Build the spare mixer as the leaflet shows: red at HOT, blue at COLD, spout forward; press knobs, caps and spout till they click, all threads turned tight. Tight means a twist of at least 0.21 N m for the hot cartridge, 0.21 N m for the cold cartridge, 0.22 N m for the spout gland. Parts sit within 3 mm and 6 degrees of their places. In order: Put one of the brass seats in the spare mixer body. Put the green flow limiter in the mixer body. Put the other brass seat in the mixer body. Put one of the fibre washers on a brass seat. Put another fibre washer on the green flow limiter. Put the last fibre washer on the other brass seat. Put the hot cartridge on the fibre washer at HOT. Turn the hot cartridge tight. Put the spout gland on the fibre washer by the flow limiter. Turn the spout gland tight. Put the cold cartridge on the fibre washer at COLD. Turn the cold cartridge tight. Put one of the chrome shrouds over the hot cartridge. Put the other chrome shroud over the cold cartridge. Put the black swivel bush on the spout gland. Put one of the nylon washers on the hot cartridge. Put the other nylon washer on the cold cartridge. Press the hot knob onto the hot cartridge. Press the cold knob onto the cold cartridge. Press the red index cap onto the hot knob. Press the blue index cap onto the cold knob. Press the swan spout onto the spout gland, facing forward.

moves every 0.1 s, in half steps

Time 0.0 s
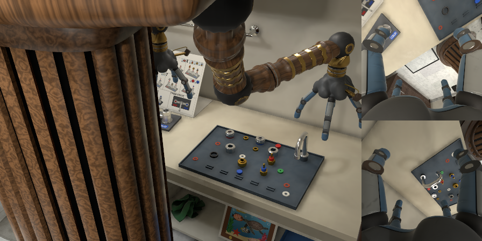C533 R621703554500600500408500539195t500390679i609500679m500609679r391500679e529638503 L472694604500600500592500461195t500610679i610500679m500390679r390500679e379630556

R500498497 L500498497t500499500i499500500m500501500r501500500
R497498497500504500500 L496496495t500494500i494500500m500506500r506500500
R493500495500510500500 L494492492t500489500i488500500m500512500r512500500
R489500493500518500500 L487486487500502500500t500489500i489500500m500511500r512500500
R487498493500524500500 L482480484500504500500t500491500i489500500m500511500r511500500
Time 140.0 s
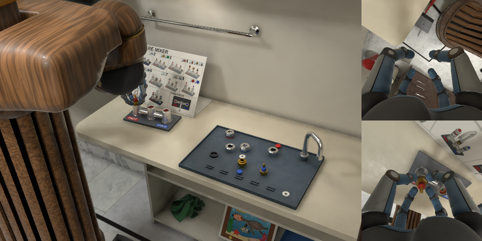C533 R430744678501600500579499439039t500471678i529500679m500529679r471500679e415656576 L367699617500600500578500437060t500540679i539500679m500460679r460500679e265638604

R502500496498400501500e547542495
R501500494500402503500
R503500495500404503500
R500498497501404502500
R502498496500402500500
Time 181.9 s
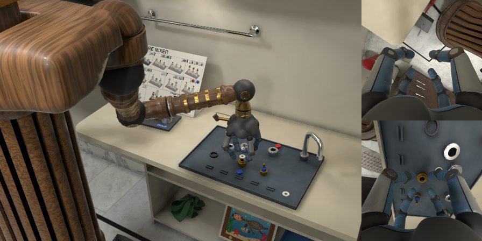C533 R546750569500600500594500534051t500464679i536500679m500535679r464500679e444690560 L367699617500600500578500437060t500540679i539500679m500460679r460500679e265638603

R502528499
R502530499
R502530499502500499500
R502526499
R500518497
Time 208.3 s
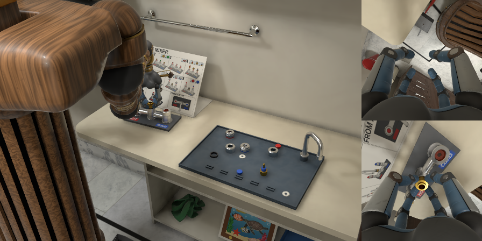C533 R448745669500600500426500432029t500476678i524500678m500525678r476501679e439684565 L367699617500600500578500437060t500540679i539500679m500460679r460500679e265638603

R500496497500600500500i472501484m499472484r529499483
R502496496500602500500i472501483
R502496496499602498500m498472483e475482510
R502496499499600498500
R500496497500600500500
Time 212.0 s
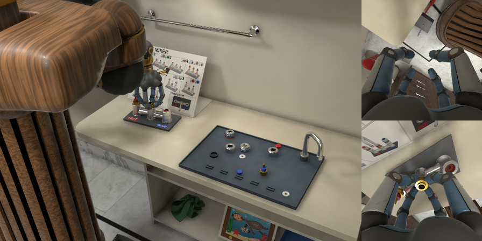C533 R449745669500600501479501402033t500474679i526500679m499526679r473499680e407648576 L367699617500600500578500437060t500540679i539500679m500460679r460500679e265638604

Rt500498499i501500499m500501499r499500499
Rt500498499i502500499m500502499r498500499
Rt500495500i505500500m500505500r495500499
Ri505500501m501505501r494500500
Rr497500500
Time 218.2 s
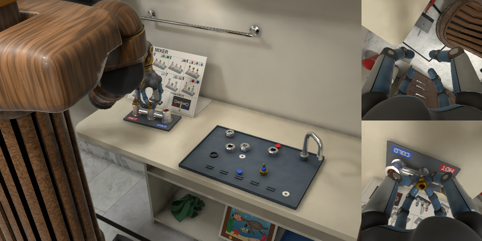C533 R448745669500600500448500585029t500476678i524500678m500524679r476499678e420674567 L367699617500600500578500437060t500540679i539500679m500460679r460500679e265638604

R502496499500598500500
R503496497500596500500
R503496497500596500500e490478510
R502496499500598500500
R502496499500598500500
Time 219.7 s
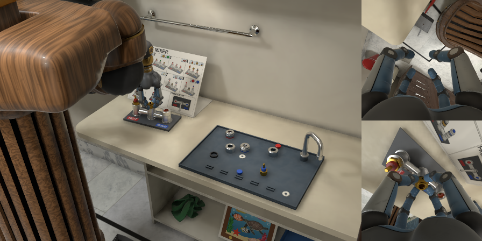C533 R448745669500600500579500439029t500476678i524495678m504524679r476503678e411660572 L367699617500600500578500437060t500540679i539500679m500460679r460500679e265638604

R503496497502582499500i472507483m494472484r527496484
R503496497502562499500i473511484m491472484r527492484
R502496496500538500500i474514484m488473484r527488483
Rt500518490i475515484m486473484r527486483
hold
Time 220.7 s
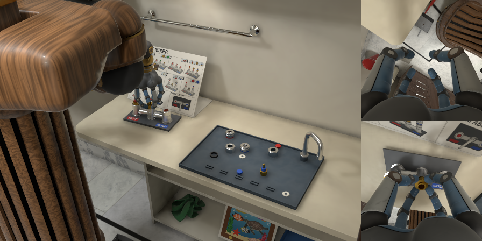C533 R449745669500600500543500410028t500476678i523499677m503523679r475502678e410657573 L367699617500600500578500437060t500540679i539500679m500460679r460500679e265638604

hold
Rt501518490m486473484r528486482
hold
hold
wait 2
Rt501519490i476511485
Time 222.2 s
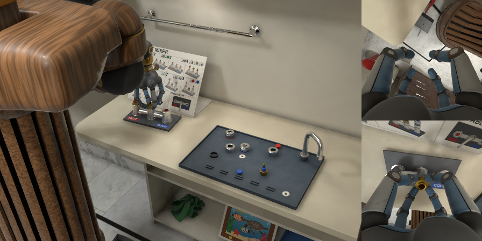C533 R448745669500600500541500409034t500473678i526499678m502527679r473500679e410657573 L367699617500600500578500437060t500540679i539500679m500460679r460500679e265638604

Rt500492500i508501500m499509499r492499500
Ri510500501m499511500
Rt500494501i507500501m499507500
hold
Ri501500500
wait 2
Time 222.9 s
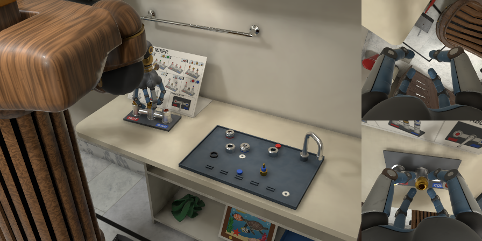C533 R448745669500600500541500409052t500465679i535500679m500536679r465500679e410657573 L367699617500600500578500437060t500540679i539500679m500460679r460500679e265638604

hold
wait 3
R502480496500498500500
R503462495500494500500
R515450483501490502500
R532450466500488500500
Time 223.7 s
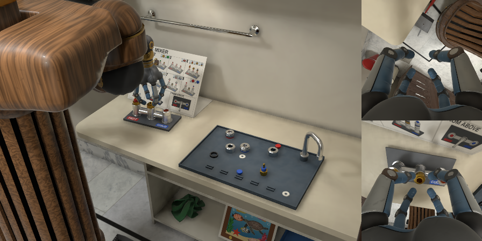C533 R451737666500600501546501411052t500465679i535500679m500536679r465500679e407656572 L367699617500600500578500437060t500540679i539500679m500460679r460500679e265638604

R552466447500484500500
R571486429500482500500e491520486
R579500420497482500500e496524485
R579502420497484500500
R581504422497484500500
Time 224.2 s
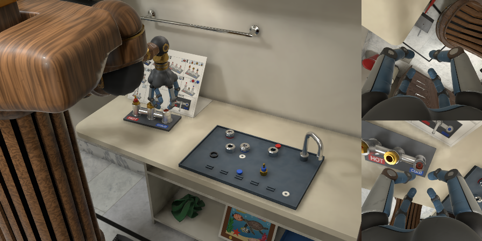C533 R470734648500600501559501420052t500465679i535500679m500536679r465500679e403661567 L367699617500600500578500437060t500540679i539500679m500460679r460500679e265638604

R579504420497482500500
R579504420499482498500
R579506420499482498500e522530492
R578506421497482500500
R578506421498482501500
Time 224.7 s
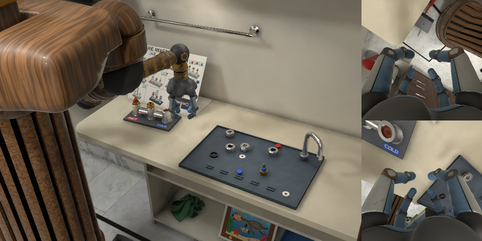C533 R491735627500600501573500431052t500465679i535500679m500536679r465500679e408671563 L367699617500600500578500437060t500540679i539500679m500460679r460500679e265638603

R581506422498484501500
R579506423499484498500
R578506421499482498500
R578508421500482500500
R578508421498484501500e548526499
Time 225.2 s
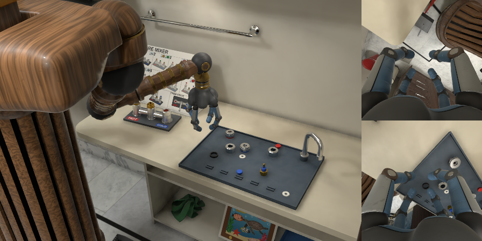C533 R513738606500600501583500445052t500465679i535500679m500536679r465500679e419681561 L367699617500600500578500437060t500540679i539500679m500460679r460500679e265638603

R578508421498484501500e543508512
R578506421500482500500e544498519
R578506421499482498500e550510511
R578506421499484498500e554506513
R578508421500484500500e556496519
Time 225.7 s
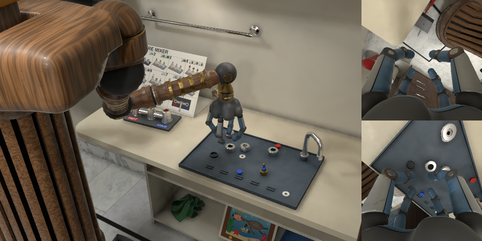C533 R534739585500600500591501459052t500465679i535500679m500536679r465500679e432683564 L367699617500600500578500437060t500540679i539500679m500460679r460500679e265638603

R578508424500482500500e562506509
R579508423499482498500e569522493
R578508421499482498500e571520492
R576508423500484500500e569498509
R570510428500484500500e566494511
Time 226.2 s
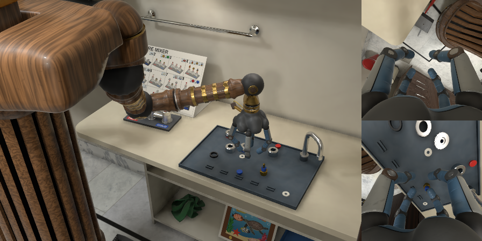C533 R555742564499600500597501475052t500465679i535500679m500536679r465500679e451685565 L367699617500600500578500437060t500540679i539500679m500460679r460500679e265638603

R562508437500486497500
R549508450500490497500
R535508464499492498500
R521510478500494500500
R510510490
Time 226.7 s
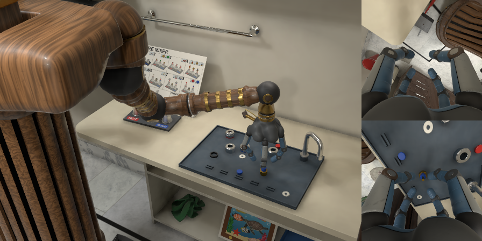C533 R565745554499600500599501484052t500465679i535500679m500536679r465500679e463688563 L367699617500600500578500437060t500540679i539500679m500460679r460500679e265638603

R503506495
R500502497
hold
hold
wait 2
R502502499
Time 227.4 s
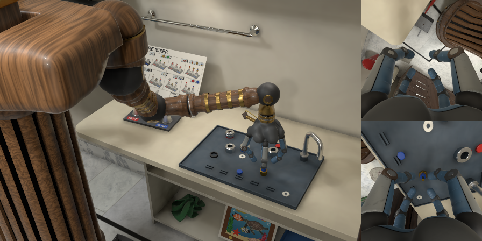C533 R565745554500600500599500484052t500465679i535500679m500536679r465500679e463688563 L367699617500600500578500437060t500540679i539500679m500460679r460500679e265638603

hold
hold
hold
R502512499t500501500i499500500m500499500r502500499
R503526500t500505498i492500497m500492497r509500497
R504536502t500501499i498500499m500498499r502500499
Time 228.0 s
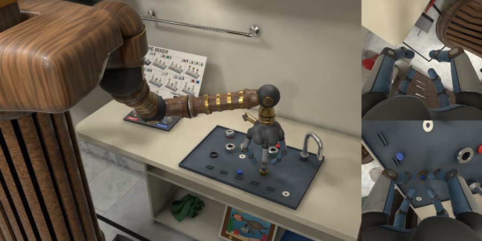C533 R566748554500600500599500484048t500466678i533500678m500534678r467500678e463689562 L367699617500600500578500437060t500540679i539500679m500460679r460500679e265638603

R504540502t500505498i492500497m500492497r508500497
R503538500t500499502i503500502m500502502r496500502
R502532499t500501500i498500500m500498500r503500500
R499524498t500497501i504500502m500504502r495500502e496502498
R500516497
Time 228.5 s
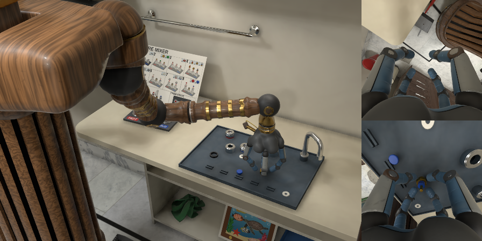C533 R566758555500600500599500484044t500468678i531500678m500531678r470500678e463691560 L367699617500600500578500437060t500540679i539500679m500460679r460500679e265638603

R500508497
Rt500500501
hold
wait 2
Rt500503499i498500500m500498500r502500500
Rt500506499i496500500m500496500r504500500
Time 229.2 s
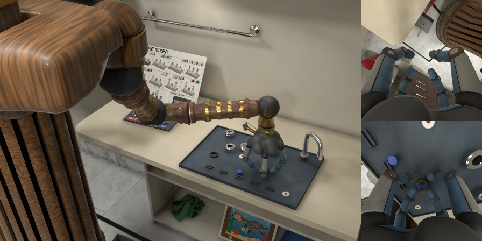C533 R566759555500600500599500484045t500468679i532500679m500533679r467500679e462691560 L367699617500600500578500437060t500540679i539500679m500460679r460500679e265638603

Rt500505500i496500500m500496500r505500500
Rt500504500i496500500m500495500r505500500
Rt500504500i496500500m500495500r505500500
Rt500504500i496500500m500495500r505500500
Rt500504500i495500500m500495500r505500500
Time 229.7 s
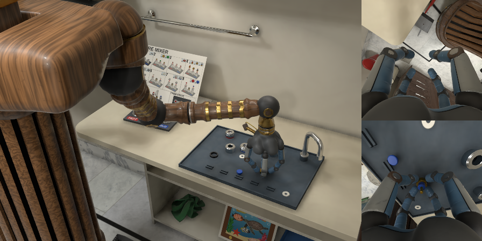C533 R566759555500600500599500484030t500476679i526500679m500525679r474500679e462691560 L367699617500600500578500437060t500540679i539500679m500460679r460500679e265638603

Rt500504500i495500500m500495500r505500500
Rt500504500i495500500m500495500r500501500
Rt500499500i500500499m500495500
Rt500504497i492500496m500492496r510500495
Rt500509495i485500493m500486492r518500492
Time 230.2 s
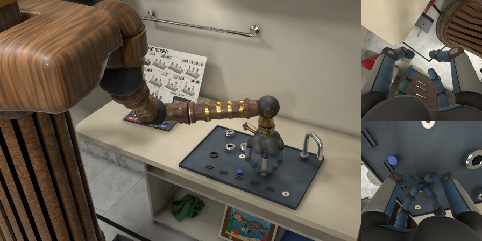C533 R566759555500600500599500484024t500478678i524500679m500521679r476500679e462691560 L367699617500600500578500437060t500540679i539500679m500460679r460500679e265638603

Rt500511494i484500492m500486491r518500491
Rt500510495
hold
Rm500487493r516499492
hold
R502498499500498500500
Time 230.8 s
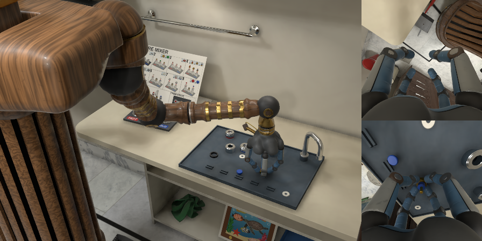C533 R566759555500600500599500484023t500478678i523500678m500521678r477500679e462691560 L367699617500600500578500437060t500540679i539500679m500460679r460500679e265638603

R500494500500496500500
R499490498500496500500
R494486502500494500500
R488486510500490500500
R479488522500486500500
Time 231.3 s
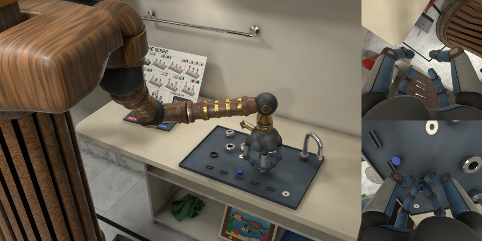C533 R564756557500600500600500491023t500478678i523500678m500521678r477500679e461691560 L367699617500600500578500437060t500540679i539500679m500460679r460500679e265638603

R471488531500482500500t500511495i483500491m501485492r518499491
R460486540500476500500t500513493i481500489m501483490r521499489
R454486548501470502500t500514492i479500488m501481489r523499487
R446486554501468502500e456500497
R443488559500466500500r523498488e453500497
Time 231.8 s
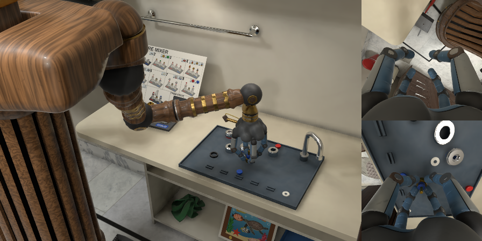C533 R551753570500600500599500517022t500479678i523500678m500521678r477500679e450693558 L367699617500600500578500437060t500540679i539500679m500460679r460500679e265638603

R441488561500464500500e455502492
R440488559501464502500e460504492
R441486561501464502500e462502492
R442486562501464502500e467500494
R441488561500464503500e469498494
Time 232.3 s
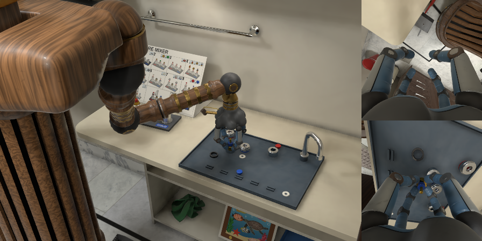C533 R535749588500600500587500550022t500479678i523500678m500521678r477500679e438694555 L367699617500600500578500437060t500540679i539500679m500460679r460500679e265638603

R441488561500464503500e471498493
R441488561500464500500e472498494
R441488561501464502500e473496496
R441488561501464502500e477496498
R441488561501464502500e480494501
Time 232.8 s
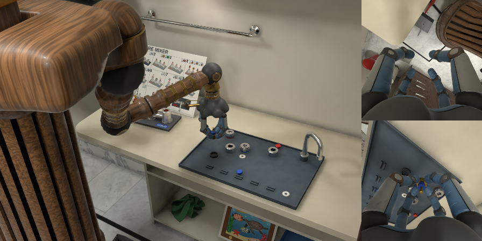C533 R518747605500600500565500576022t500479678i523500678m500521678r477500679e430694553 L367699617500600500578500437060t500540679i539500679m500460679r460500679e265638603

R440488562501464502500e481492502
R441486561501466502500e484490503
R441488561500464500500e485490504
R441488561500464500500e486488509
R441488561501464502500e488486510
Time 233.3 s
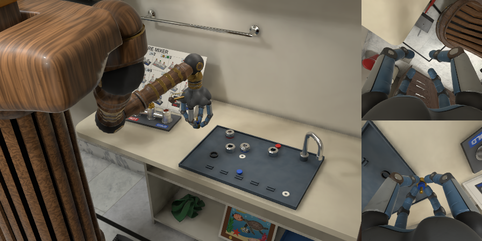C533 R502744623500600499535501594022t500479678i523500678m500521678r477500679e426691554 L367699617500600500578500437060t500540679i539500679m500460679r460500679e265638603

R441486561501464502500e489486512
R441488561503464500500e490484513
R441488561503464500500r523497487
R440488559501464502500
R440488559501464502500
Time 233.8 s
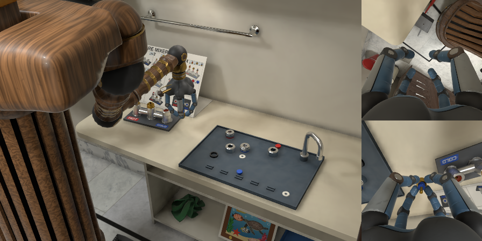C533 R485741640500600499501501600022t500479678i523500678m500521678r477499679e423687557 L367699617500600500578500437060t500540679i539500679m500460679r460500679e265638603

R441488561501464502500
R443488559503466500500e496472527
R447490556503468500500e495470525
R452492549503470500500
R463494537501476502500
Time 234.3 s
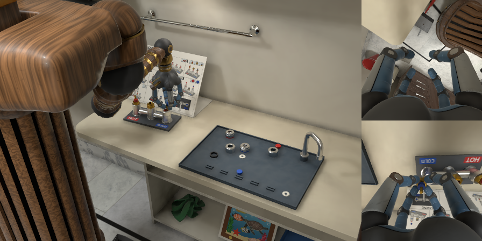C533 R470739656500600499471501596022t500479678i523500678m500521678r477499679e422681563 L367699617500600500578500437060t500540679i539500679m500460679r460500679e265638603

R473498524501484502500
R486502514503490500500i479499488
R495506504502494499500
R499504498
R500500497501498502500
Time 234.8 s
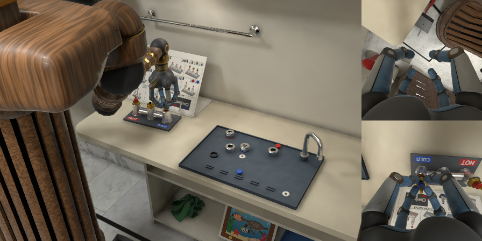C533 R467740659500600500464500593022t500479678i522500678m500521678r477499679e423679564 L367699617500600500578500437060t500540679i539500679m500460679r460500679e265638603

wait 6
R500496497i480498489r523497487
hold
hold
hold
R500504497
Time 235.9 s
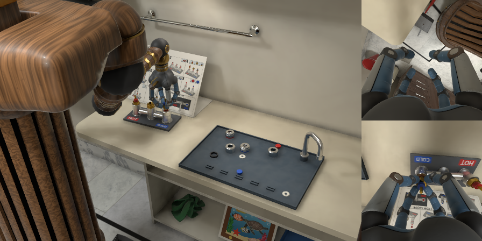C533 R467740659500600500463500593022t500478678i523500678m500520678r477499679e423679564 L367699617500600500578500437060t500540679i539500679m500460679r460500679e265638603

R500510497
R500512497
R500512497m502482490
R500510497
hold
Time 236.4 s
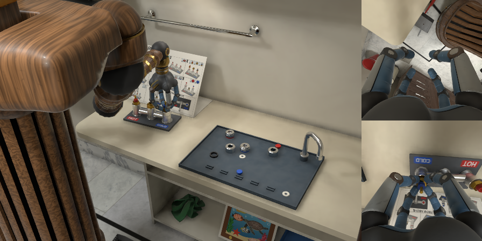C533 R467744659500600500463500593022t500479678i523499678m500520678r477499679e424680564 L367699617500600500578500437060t500540679i539500679m500460679r460500679e265638603

R500500497
hold
hold
R500500497500526500500t499518490i475499485m502477486r528496483
R500500497500552500500t499519489i473499484m502476485r529496482e489484509
R500500497500574500500t499519489m501475485
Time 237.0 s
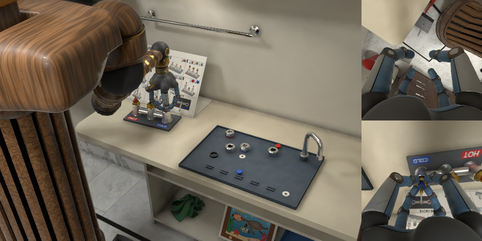C533 R467744659500600500489500599022t500479678i522499678m500520678r477499679e422679564 L367699617500600500578500437060t500540679i539500679m500460679r460500679e265638603

R500500497500590500500t499519489
R500500497501598502500e482474512
R500500497503598500500
R499500496500598500500
R499500496500598500500e487472513
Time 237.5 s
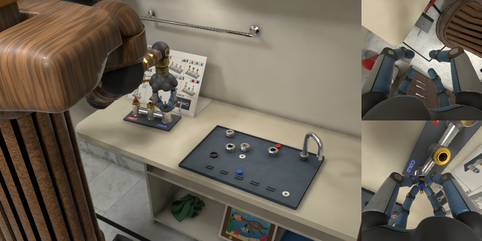C533 R467744659500600500573500569022t500479678i523500678m500520678r477499678e417673567 L367699617500600500578500437060t500540679i539500679m500460679r460500679e265638604

R500500497500596500500
R499500496500596500500
R500500497500598500500
R500500497502598499500e487474513
R499500496502598499500
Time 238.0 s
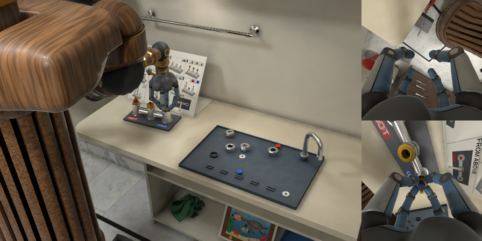C533 R467744659500600500598500483022t500479678i523500678m500520678r477499678e413666569 L367699617500600500578500437060t500540679i539500679m500460679r460500679e265638603

R499500496500598500500
R499500498500598500500
R499500498500596500500e494474512
R499500498500596500500
R499500498500598500500
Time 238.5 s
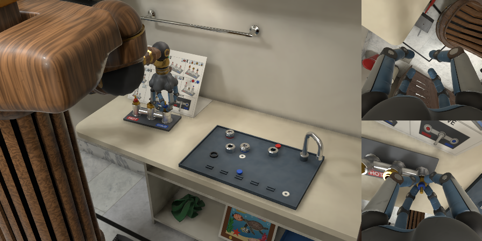C533 R467744659500600500545500411022t500479678i523499678m500520678r477499678e411660572 L367699617500600500578500437060t500540679i539500679m500460679r460500679e265638604

R499500498502598499500
R499500498502594499500e498478510
R500500497500576500500
R500500497500554500500
R500500497500530500500
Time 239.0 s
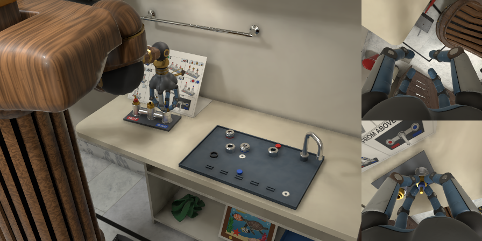C533 R467744659500600500476500403022t500479678i523499678m500520678r477499678e409656573 L367699617500600500578500437060t500540679i539500679m500460679r460500679e265638603

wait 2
Rt500514492i479500488m500481489r522496487
Rt500505498i493500497m500493497r508499497
Rt500499500i501500500m500501500r499500500
Rt500499500i501500500m500501500r499500500
Rt500498499i501500499m500502499r498500499
